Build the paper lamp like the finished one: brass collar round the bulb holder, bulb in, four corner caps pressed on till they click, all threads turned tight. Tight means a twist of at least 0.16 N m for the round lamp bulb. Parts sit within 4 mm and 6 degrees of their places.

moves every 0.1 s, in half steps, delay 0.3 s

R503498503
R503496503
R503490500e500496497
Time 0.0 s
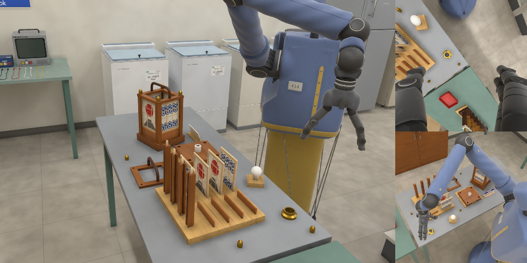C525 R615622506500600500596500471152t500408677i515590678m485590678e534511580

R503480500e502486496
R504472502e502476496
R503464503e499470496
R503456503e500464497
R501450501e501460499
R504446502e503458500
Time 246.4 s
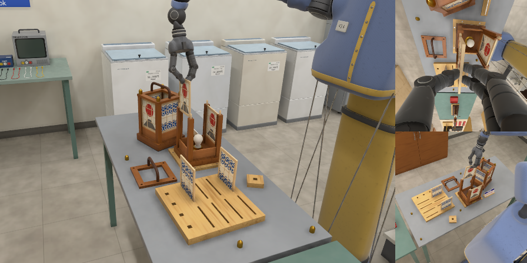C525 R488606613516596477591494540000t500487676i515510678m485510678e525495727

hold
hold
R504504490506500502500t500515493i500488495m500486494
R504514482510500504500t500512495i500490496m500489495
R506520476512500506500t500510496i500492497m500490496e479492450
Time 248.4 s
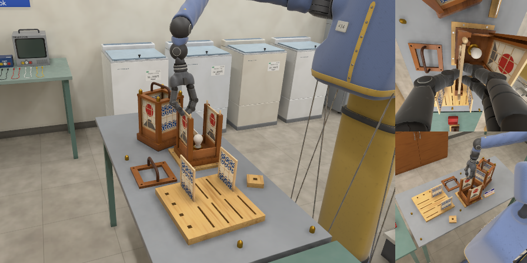C525 R489643609513598486591494540002t500486676i515511678m485511678e515508711

hold
R502498500
hold
hold
hold
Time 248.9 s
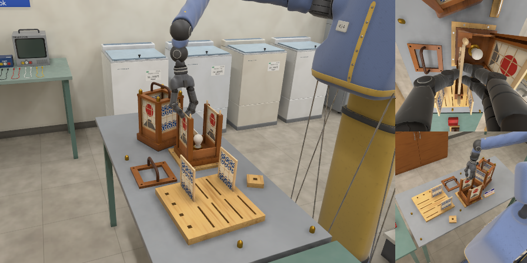C525 R489645609512598486591494540002t500486676i515511678m485510678e515510711

Ri500497499m500496499
Rt500502499i500498499m500498499
R504498498t500499500i500501500m500501500
Rt500498500i500502500m500502500
Rt500497500i500503500m500503500
Rt500497500i500504500m500503500
Rm500504500
hold
Rt500499500i500502500m500503500
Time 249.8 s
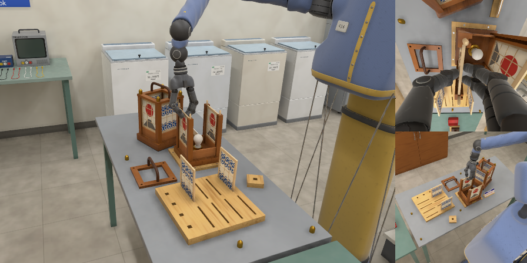C525 R489645609512598486591494540006t500484677i515513678m485512678e515510711

R504482500t500494500i500506500m500507500
R504462500i500506500
R504436500
R504418500
R510402490e510456508
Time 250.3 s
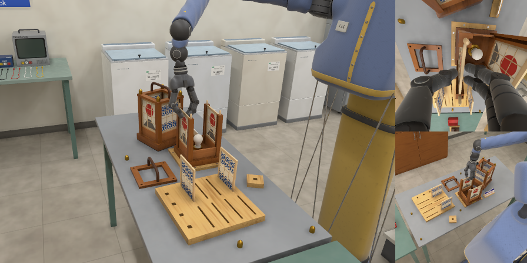C525 R489644609512598486591494540015t500480677i515518678m485518678e515509711

R520394478e508450498
R539424453e498464480
R561474425500498498500e485488452
R574512409502496498500
R576526405
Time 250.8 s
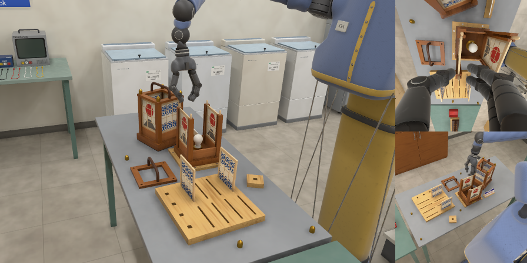C525 R490622607512598486592495540024t500476677i515522678m485522678e518499715

R576528407500498500500
R578530409498496500500e477516422
R578528409
R578528409
R576528409500498500500
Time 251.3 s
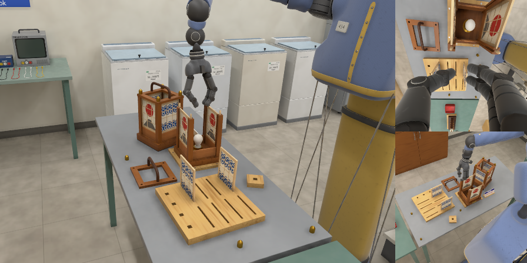C525 R508624585513598487591494541024t500476677i515522678m485522678e512499697

R574532409500496500500e486524402
R565546419e490532410
R553566437498498500500e493548424
R535576463
R514574484
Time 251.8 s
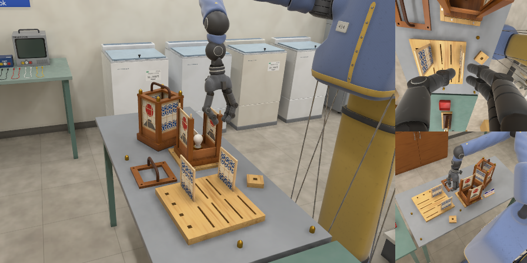C525 R527632561513598487589494544024t500476677i515522678m485522678e507504671

R502560498
R504544502
R502522500
hold
hold
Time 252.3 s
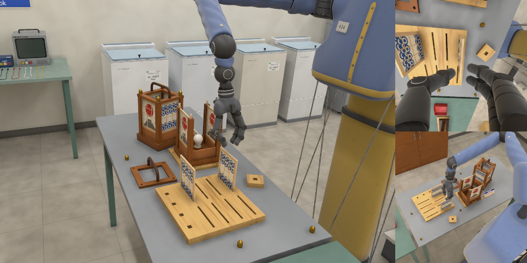C525 R534650552513598487589494545024t500476677i515522678m485522678e506516658

hold
hold
hold
hold
R502498500
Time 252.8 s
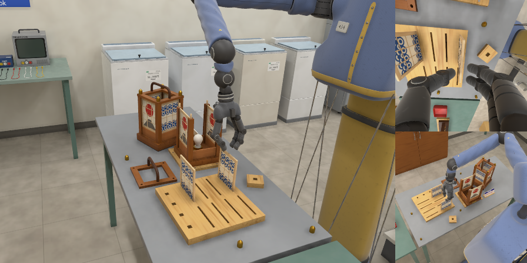C525 R534654552513598487589494545024t500476677i515522678m485522678e506519658

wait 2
R504514500500500502500
R506528502e498516498
R506534502498500502500e500522498
R504532500
R506530500
R504520498
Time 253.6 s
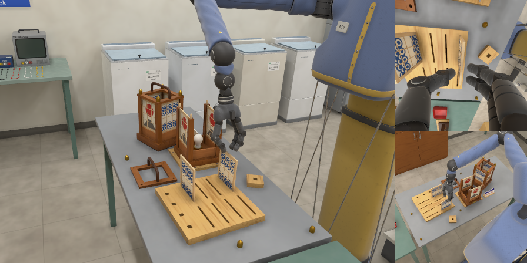C525 R535657552512598487589495545024t500476677i515522678m485522678e506520658

R502510498
hold
hold
R504498500t500504500i500496500m500496500
Rt500505500m500495500
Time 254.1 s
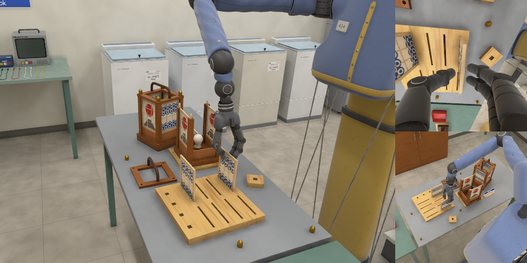C525 R535664552512598486589496545024t500476677i515522678m485522678e506525657

Rt500505500i500496500m500495500
Rt500505500i500496500m500495500
Rt500505500i500496500m500495500
Rt500505500i500496500m500495500
Rt500505500i500496500m500495500
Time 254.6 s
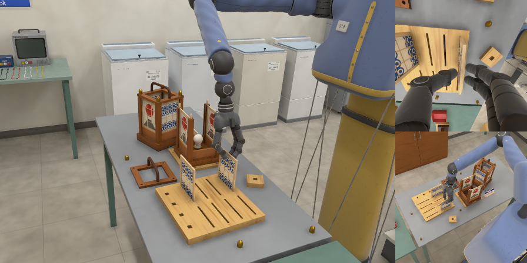C525 R535664552512598486589496545014t500481677i515518678m485518678e506525657

Rt500505500i500496500m500495500
Rt500500499i500495500m500499500
R502498500t500502499i500499500m500498499
Rt500509496i500495498m500493497
Rt500517493i500491496m500488495
Rt500520490i500487493m500485493
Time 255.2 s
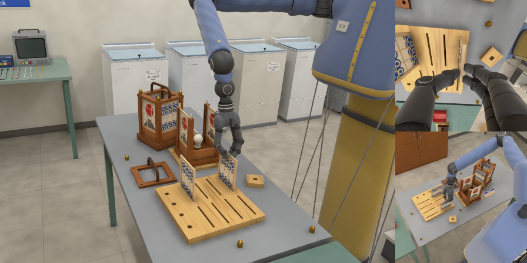C525 R535664552512598486589496545003t500487677i515512678m485512679e506525657

Rt500519491i500486494
Rm500484493
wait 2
R504476500
R504454500
R504426498e502452508
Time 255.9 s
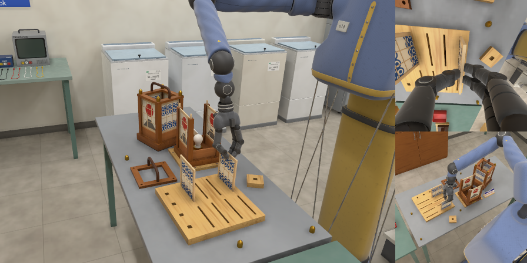C525 R535664552512598486589496545000t500489676i515512678m485511678e506525657

R504406498
R502384500
R502374504502504500500
R498372516502516500500e509424540
R491374530500528498500e511432568
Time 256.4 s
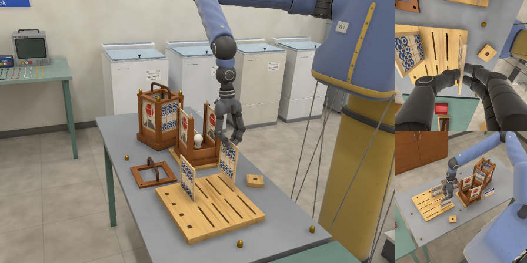C525 R535647552512598485589496545000t500489676i515512678m485511678e506516660

R483382552496548498500e516448596
R477396570496564498500e520462616
R471408584496578498500e524474628
R468416589494586498500e530482631
R466422591494588500500e536480621
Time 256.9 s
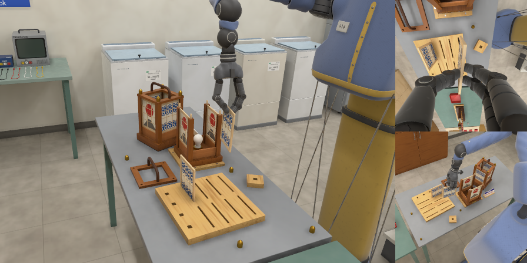C525 R532615561507598481598497519000t500489676i515512678m485511678e509497675

R468424591496588500500e538476607
R468422587496588502500e538474593
R469426585496588504500e537474577
R471446580498580504500e531480559
R475474568500568504500e521484538
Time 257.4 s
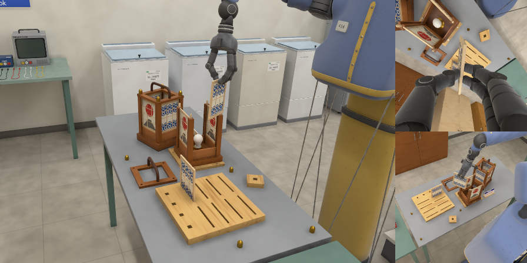C525 R522594585490597476583495445000t500489676i515512678m485511678e517490707

R485516540502542502500e510484512
R496548512e498496496
R500550498e492512496
R502536498e494520502
R504516500e498514508
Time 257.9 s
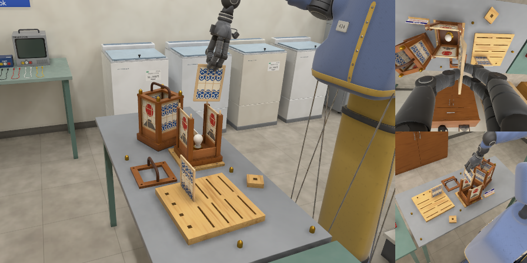C525 R515588602476596484541494409000t500489676i515512678m485511678e524484720

hold
Ri500485493
hold
hold
hold
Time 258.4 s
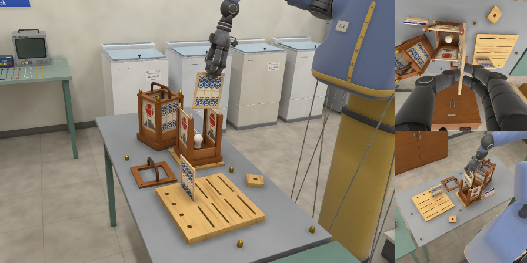C525 R515595602476596484541495409000t500489676i515512678m485511678e523485718

hold
hold
hold
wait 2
R504498498
hold
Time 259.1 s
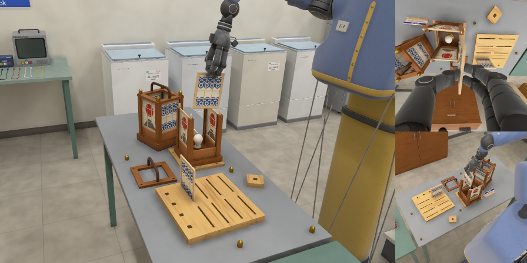C525 R515595602476596484541495409000t500489676i515512678m485511678e523485718

R506498496
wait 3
R502500498
R502504498
R504508496
R504508496
